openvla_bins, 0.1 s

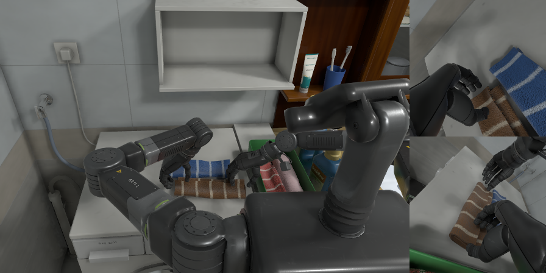R 126 161 1066, -17 80 57, -98 -15 -8, 41, tips 15 19 124, 21 74 125, 4 75 125, -12 76 121, -27 77 109. L -91 150 1066, 17 81 56, 99 -13 -11, 41, tips 15 -19 124, 21 -75 125, 4 -75 125, -13 -75 122, -27 -77 109. Base. Camera 786, 3 -82 -58

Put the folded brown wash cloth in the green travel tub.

128 132 131 128 128 128 109 128 128 128 128 128 128 128 128 128 128 128 128 128 128 128 128 132 131 128 128 128 109 128 128 128 128 128 128 128 128 128 128 128 128 128 128 128 128 128 128
